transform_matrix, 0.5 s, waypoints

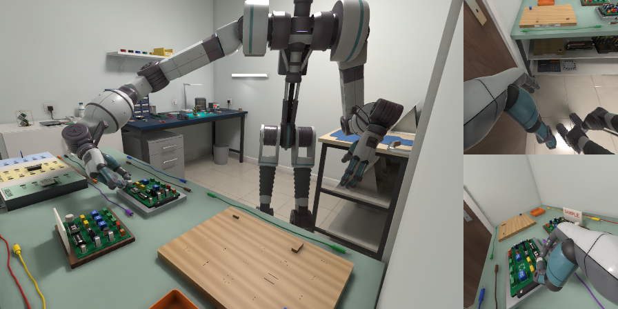R 469 -578 44, -16 74 -65, 97 23 2, 4, tips 26 40 133, 27 74 136, 9 56 78. L 256 187 50, -40 -26 -88, -91 25 34, 119, tips 21 14 152, 30 -130 154, 6 -130 154. Base. Camera 1132 -182 376, -95 -8 -31, -9 100 2
right matrix: -0.169 0.972 -0.164 0.469 0.625 0.234 0.745 -0.578 0.762 0.023 -0.647 0.044; gripper: 0.004; thumb: 0.026 0.040 0.133; index: 0.027 0.074 0.136; middle: 0.009 0.056 0.078
left matrix: -0.128 -0.907 -0.400 0.256 -0.933 0.247 -0.262 0.187 0.336 0.340 -0.878 0.050; gripper: 0.119; thumb: 0.021 0.014 0.152; index: 0.030 -0.130 0.154; middle: 0.006 -0.130 0.154
base: 0.000 0.000 0.000

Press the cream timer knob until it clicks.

right matrix: -0.168 0.972 -0.164 0.469 0.625 0.234 0.745 -0.578 0.762 0.023 -0.647 0.047; gripper: 0.008; thumb: 0.025 0.038 0.134; index: 0.026 0.079 0.135; middle: 0.009 0.055 0.091
left matrix: -0.128 -0.907 -0.401 0.256 -0.933 0.247 -0.262 0.187 0.337 0.341 -0.878 0.050; thumb: 0.021 0.013 0.152
